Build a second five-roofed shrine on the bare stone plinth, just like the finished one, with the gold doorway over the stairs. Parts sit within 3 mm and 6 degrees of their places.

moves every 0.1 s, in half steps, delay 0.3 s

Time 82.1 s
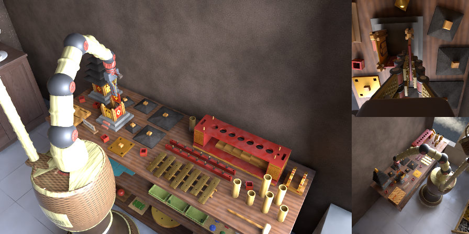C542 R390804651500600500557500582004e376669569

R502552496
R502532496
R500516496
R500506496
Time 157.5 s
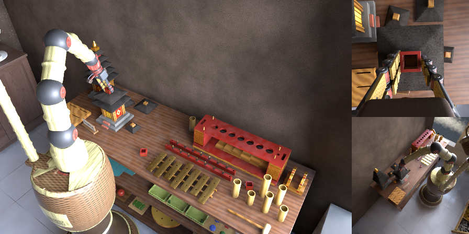C542 R383787641517595525582500443039e366652544

hold
hold
R500498496
hold
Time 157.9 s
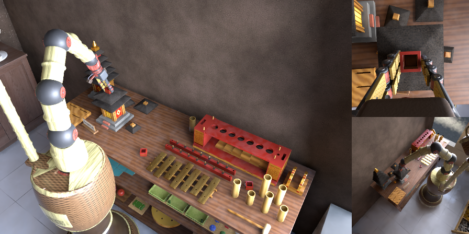C542 R383787641517595525582500443039e366652544

hold
hold
hold
R502468498
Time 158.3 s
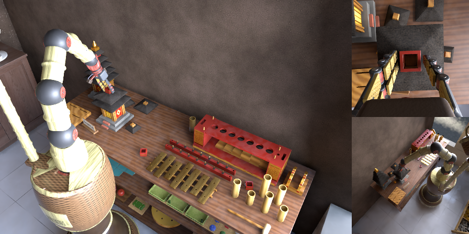C542 R383787641517595525582500443054e366652544

R504442500500500502497
R513440513498500502500
R529466528496500502500
R547498554494502504500
R562520571494502506500
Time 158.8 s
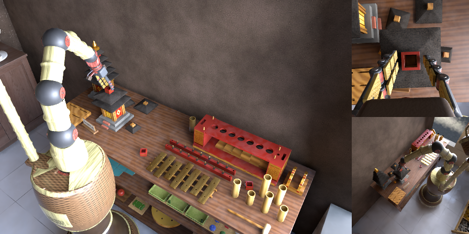C542 R383780641517595525583500444054e366650541

R570534576492500506500
R577536570494500506500
R581538560494502506500
R588538551494502506500
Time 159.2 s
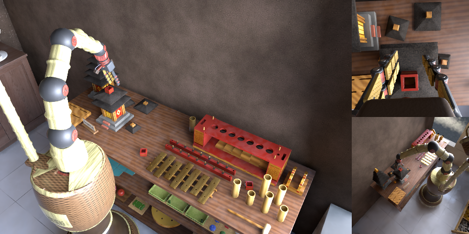C542 R393781654514597520582500443051e371654551

R592538545492502506500
R596542537492502506500
R595552527492500506500
R587564520494500506500
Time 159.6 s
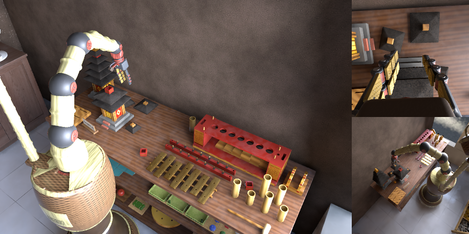C542 R413791668509599512581500442051e384671570

R569580516494502506500
R552594511494502506500
R534602506494502504500
R520600501496500504500
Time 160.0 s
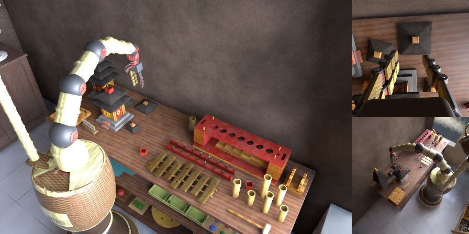C542 R429802673504600506581500442051e393684578

R508582498498500502500
R502558496498500502500
R500528498
hold
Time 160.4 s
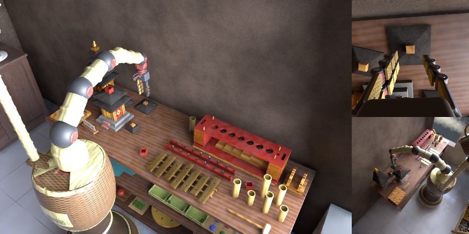C542 R436824675500600500581500441051e401703586

hold
hold
R498520498500500500493
R496542500
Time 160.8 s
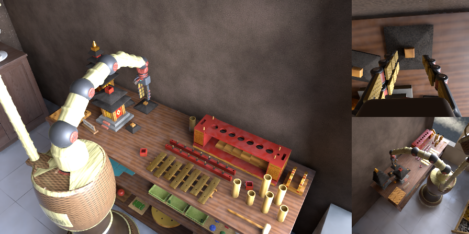C542 R436830675500600500581500441051e402709588

R496552498
R500542500
R500530496
R500520496
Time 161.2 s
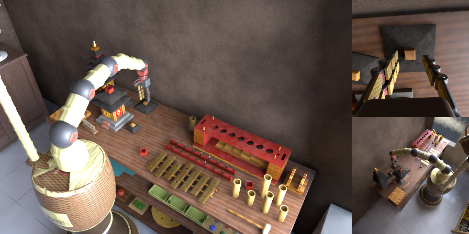C542 R435836675500600499581500441049e402713589

hold
hold
R500496496
hold
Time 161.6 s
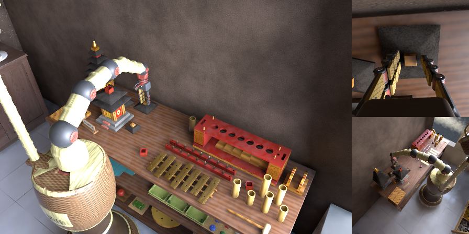C542 R435842675500600499581500441044e402718590

hold
hold
R500496498502500500473
hold
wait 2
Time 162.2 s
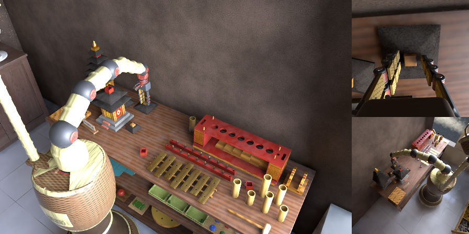C542 R435842675500600500581500441044e403718590

hold
hold
hold
hold
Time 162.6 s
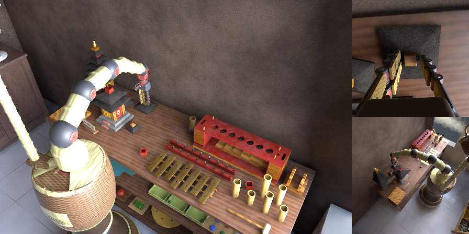C542 R435842675500600500581500441036e403718590

hold
hold
R500484496
R500464496
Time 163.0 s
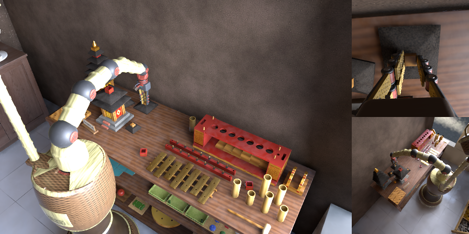C542 R435842675500600500581500441025e403718590

R500434498
R500408496
R500388498
R500382498
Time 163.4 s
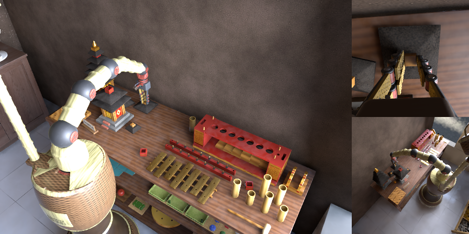C542 R435840675500600500581500441025e402716590

R500382496498500500500
R500382496
R494380494
R489380489500498500500
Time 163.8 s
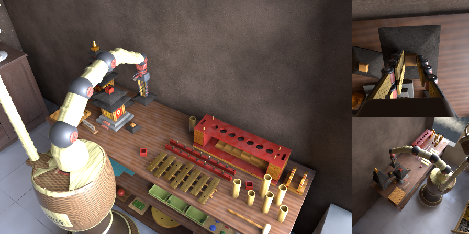C542 R435819675500600501581501441025e401702586

R479384483
R469388476
R454398468
R440410459
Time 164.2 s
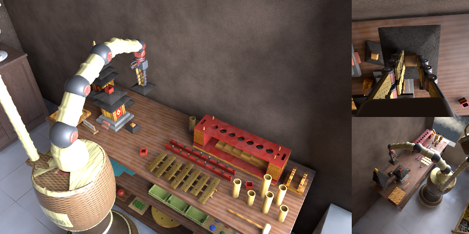C542 R434795674500600501581500441025e398688581

R426426450
R417442444498498502500
R411460441
R407476439
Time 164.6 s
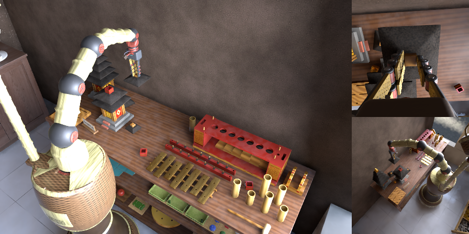C542 R425775668501600501581500442025e391673572

R405486437
R405492435
R409498437
R417508442
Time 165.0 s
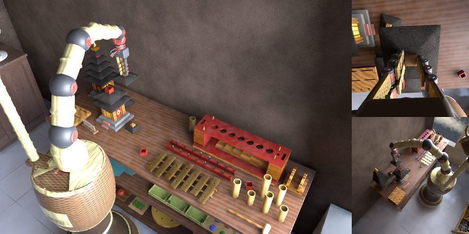C542 R407766657501600501582500442025e381659560

R440518459
R467530476
R490526491
R498512496
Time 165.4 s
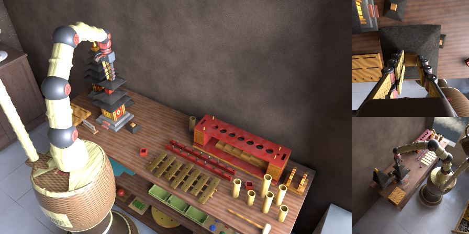C542 R388766644501600501582500442025e373651550

R500498496
hold
hold
hold
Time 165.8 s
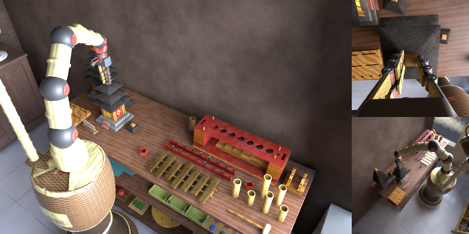C542 R383772642500600500582500442025e371652550

R502498498
R502500498
R504504498
R502506498
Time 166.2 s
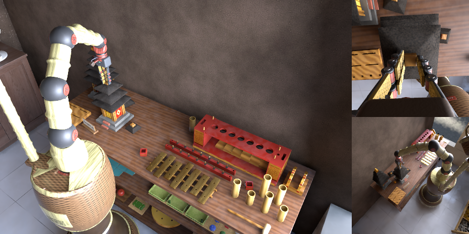C542 R383771641500600500582500442025e371651549

R502506498
R500506498
R500506496
R500508496502498500500
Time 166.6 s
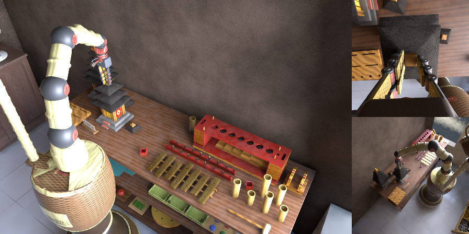C542 R383773642500600500582500442025e371652550

R502506496
R502502496500500500500
R502496498
hold
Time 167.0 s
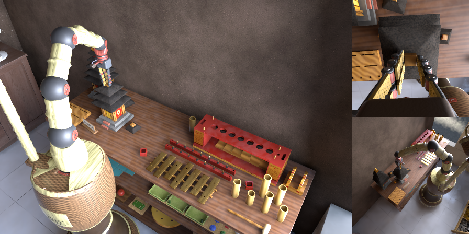C542 R383775642500600500582500443025e371653551

hold
R500496496
hold
hold
